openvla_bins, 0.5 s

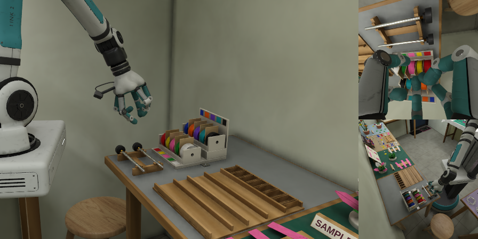R -123 -14 1132, 36 89 29, 52 -45 73, 18, tips 0 -37 145, 26 -8 109, 6 3 139, -6 2 138, -26 -9 108. Base. Camera 448, 4 -96 -28

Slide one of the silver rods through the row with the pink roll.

86 141 131 136 197 133 36 128 126 129 128 128 128 131 131 132 126 132 133 128 128 128 128 128 128
